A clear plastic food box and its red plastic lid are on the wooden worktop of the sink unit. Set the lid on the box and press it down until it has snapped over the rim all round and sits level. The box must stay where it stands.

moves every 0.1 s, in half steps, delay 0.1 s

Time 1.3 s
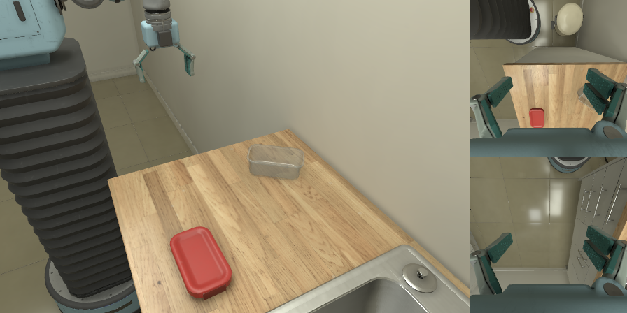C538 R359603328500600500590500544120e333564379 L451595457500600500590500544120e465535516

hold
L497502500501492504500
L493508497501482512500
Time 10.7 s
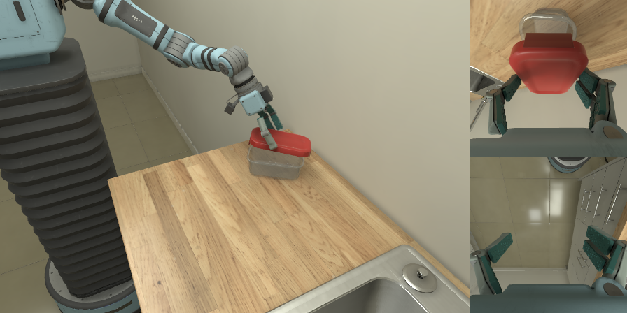C538 R359603328500600500590500544120e333564379 L526628436549585481515513598097e457588491

hold
L496512501
L496526501
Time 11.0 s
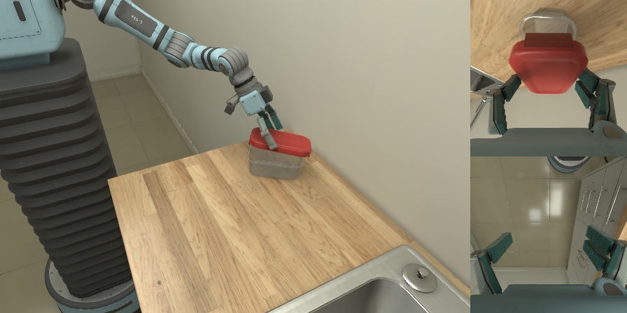C538 R359603328500600500590500544120e333564379 L525629436549585481515512598097e457588491

L496530501499498498500
L496524501
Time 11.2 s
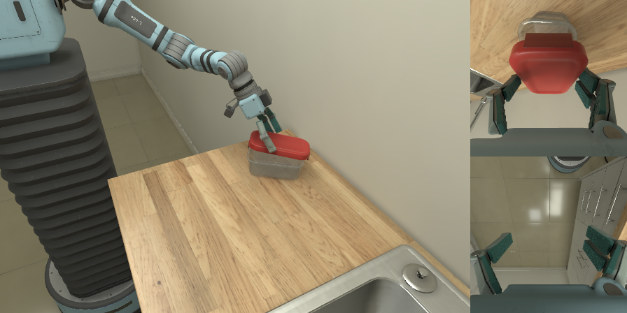C538 R359603328500600500590500544120e333564379 L525632436550585481515513598097e456589491

L491516501499500498500
L487510502499500496500
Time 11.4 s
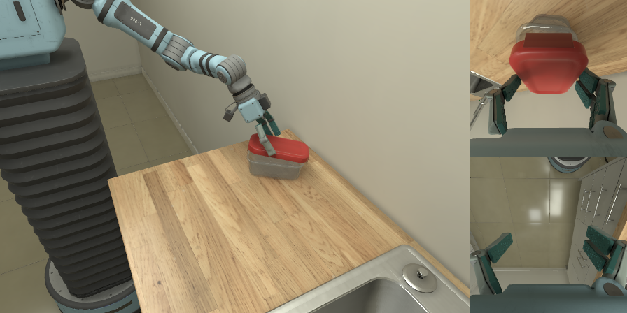C538 R359603328500600500590500544120e333564379 L525634436550585481515513598097e456590491

L487506502500500493500
L488508501497500490500
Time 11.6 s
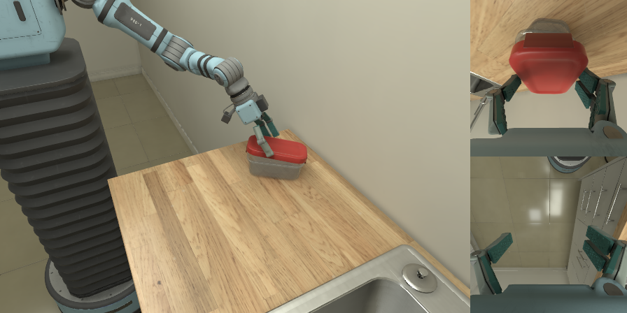C538 R359603328500600500590500544120e333564379 L523635436552583481515513598097e454592493

L493510500499500488500
L493510497499500488500
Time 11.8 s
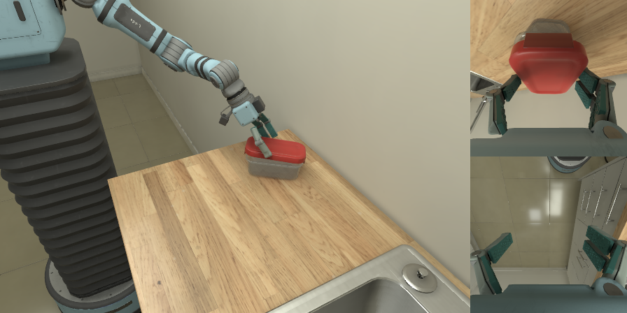C538 R359603328500600500590500544120e333564379 L522636436556581481515513598097e453593494

L493508490499500491500
L494506485501500494500
